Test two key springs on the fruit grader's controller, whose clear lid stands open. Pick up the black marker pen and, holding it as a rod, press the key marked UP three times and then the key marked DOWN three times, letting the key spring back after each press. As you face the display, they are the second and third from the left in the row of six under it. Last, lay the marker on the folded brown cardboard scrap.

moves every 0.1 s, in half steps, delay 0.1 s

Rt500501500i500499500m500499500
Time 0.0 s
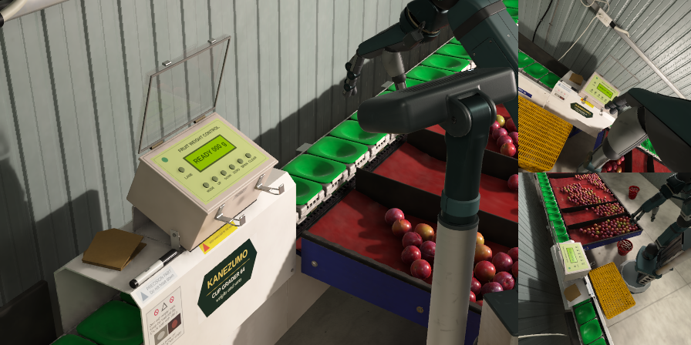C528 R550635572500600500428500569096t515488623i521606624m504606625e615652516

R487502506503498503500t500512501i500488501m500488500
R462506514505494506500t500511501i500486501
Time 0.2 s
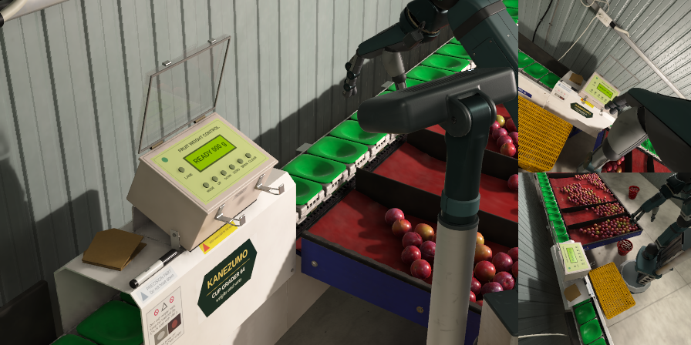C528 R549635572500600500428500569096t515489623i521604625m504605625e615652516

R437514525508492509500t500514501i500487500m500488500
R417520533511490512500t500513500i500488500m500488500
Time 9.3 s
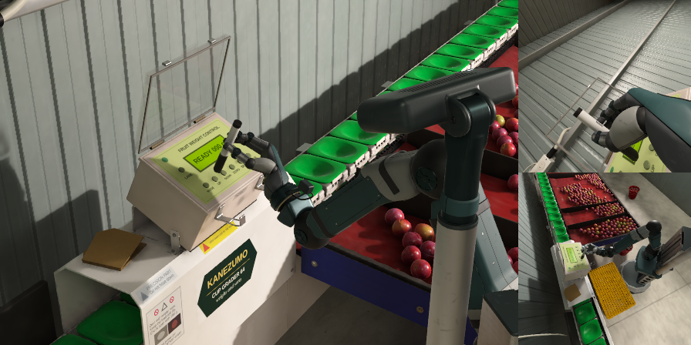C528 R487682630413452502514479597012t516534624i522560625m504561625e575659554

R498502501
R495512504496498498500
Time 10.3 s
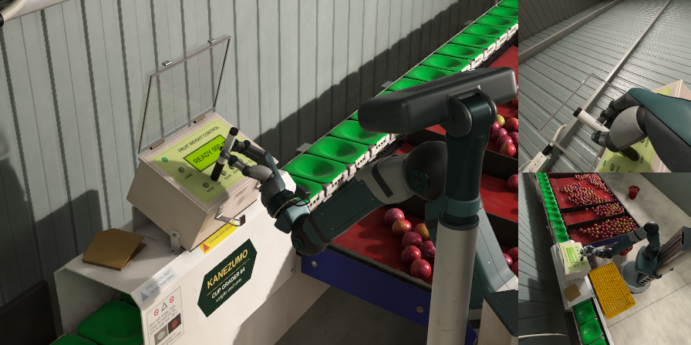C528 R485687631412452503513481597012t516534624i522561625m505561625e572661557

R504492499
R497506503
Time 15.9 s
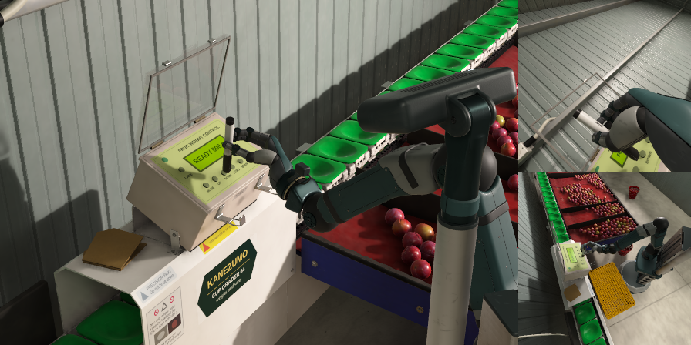C528 R485681630403476511516478596012t515534624i522560625m504560624e583654547

R446486444504492462500t502517494
R443488444504490462500
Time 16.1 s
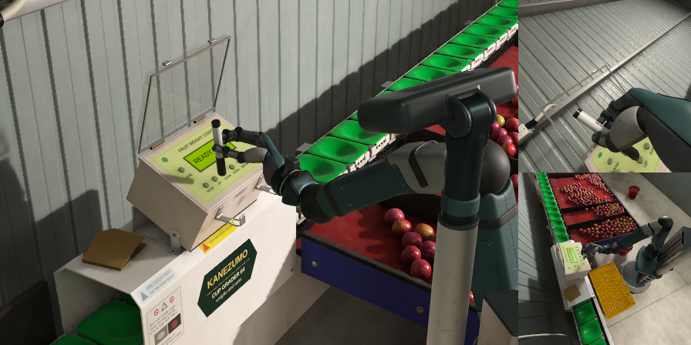C528 R480680625401490509511476596012t515534624i522560625m504560624e586653542

R441488445506490461500
R441492448507488462500
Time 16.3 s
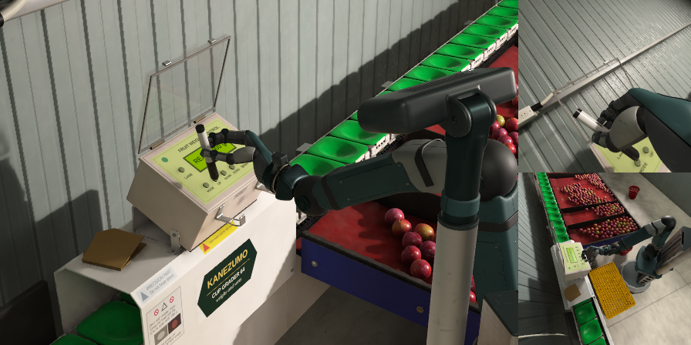C528 R474680619400504505504473596012t515534624i522560625m504560624e588652539

R442496452508488464500
R443502456510488462500
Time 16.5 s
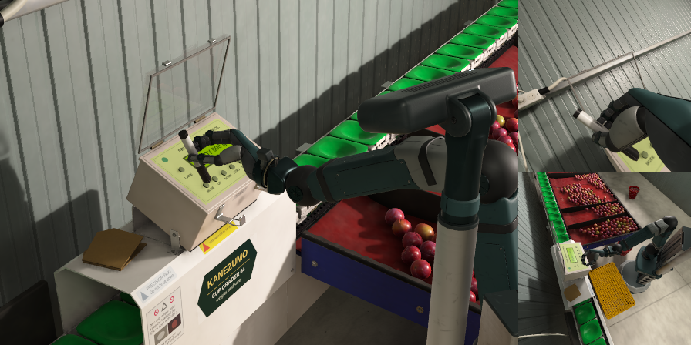C528 R470679615401514503498471596012t515534624i522560625m504560624e588652538

R440506459511486464500
R439514463511486464500
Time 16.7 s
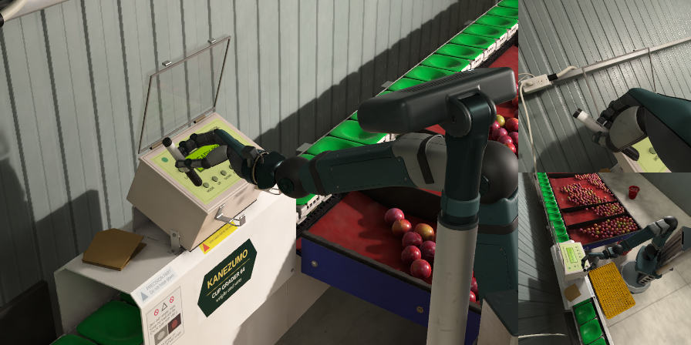C528 R462680609405531498488469594012t515534624i522560625m504560624e587652537

R437524470511486464500
R435532474512484465500
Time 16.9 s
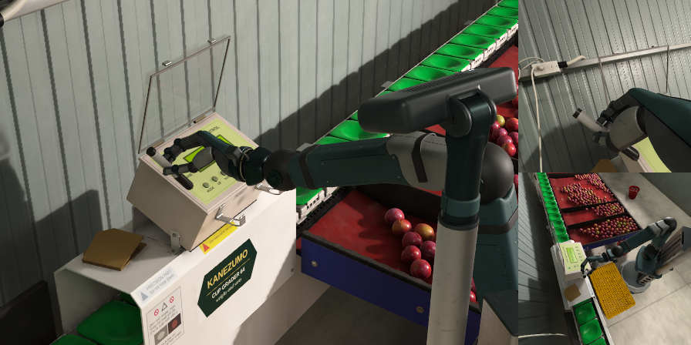C528 R456682605410543495479467592012t515534624i522560625m504560624e585652538

R433540481514484467500
R431550488514484467500
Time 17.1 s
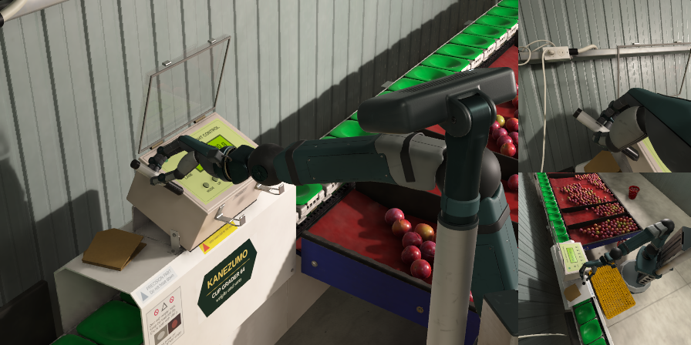C528 R450686602417555492470466589012t515534624i522560625m504560624e580654540

R431560494514484467500
R432568501515484468500
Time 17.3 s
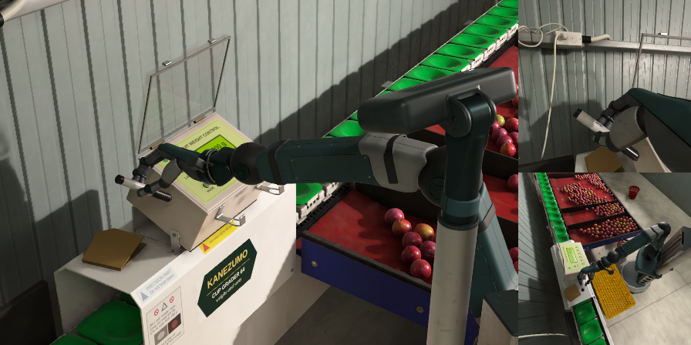C528 R443691601424565491460466585012t515534624i522560625m504560624e573656543

R435572511515484468500
R440576523515486468500
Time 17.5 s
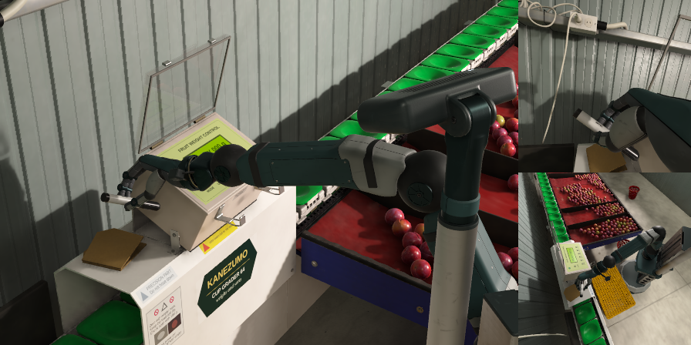C528 R436699601433574490452467581012t515534624i522560625m504560624e565660546

R445580532514486467500
R455582542514486467500
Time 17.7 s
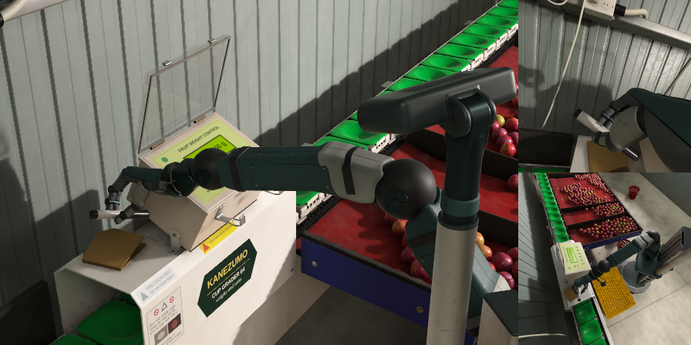C528 R430707603443582491443469576012t515534624i522560625m504560624e557666550

R461582550512486468500
R472574551512488471500
